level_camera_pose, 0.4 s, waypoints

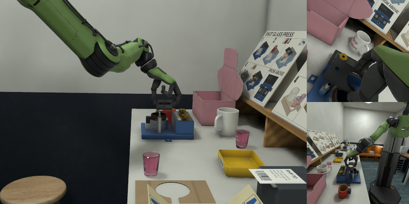R 50 263 1243, 1 100 -1, 100 -1 -8, 53, tips 15 12 124, 24 80 125, 7 80 125, -10 42 57. Base. Camera 383, 0 21 98, 100 -2 0
R512566561501600499600499492053t500500500i500500500m500500500r500500500 B500500500

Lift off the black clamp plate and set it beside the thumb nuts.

R516566561500600500599500485039t501523496i499489498m500488497r500500499 B500500499
